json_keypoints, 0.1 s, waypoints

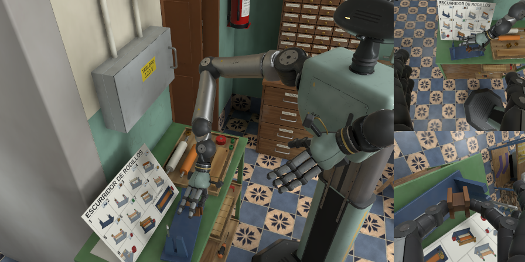R 515 -200 191, 45 39 -80, 77 29 57, 22, tips 0 -21 144, 23 78 145, 0 19 146, -23 83 143. L 415 88 621, 40 -61 -68, -85 -53 -2, 126, tips 0 76 145, 23 -74 147, 0 -74 147, -23 -74 147. Base. Camera 890 467 1195, -39 -67 -63, -85 53 -3
{"right": {"points": [461.1, -247.4, 287.6, 498.3, -206.4, 179.0, 530.8, -194.2, 203.0], "thumb": [0.0, -21.3, 144.3], "index": [23.0, 77.6, 144.8], "middle": [0.0, 18.6, 145.8], "ring": [-23.0, 83.3, 143.5]}, "left": {"points": [366.1, 162.0, 702.6, 353.0, 49.3, 619.8, 476.5, 127.3, 622.8], "thumb": [0.0, 75.8, 144.9], "index": [23.0, -74.1, 146.5], "middle": [0.0, -74.1, 146.5], "ring": [-23.0, -74.1, 146.5]}, "base": [0.0, 0.0, 0.000]}

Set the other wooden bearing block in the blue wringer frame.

{"right": {"points": [586.3, -158.7, 291.2, 601.3, -172.5, 172.0, 622.7, -154.0, 176.0], "thumb": [0.0, -10.8, 140.9], "index": [23.0, 77.4, 144.9], "middle": [0.0, 2.4, 139.6], "ring": [-23.0, 88.5, 139.7]}, "left": {"points": [366.7, 163.8, 702.5, 353.5, 51.0, 619.9, 477.1, 128.8, 622.9]}, "base": [0.0, 0.1, 0.000]}
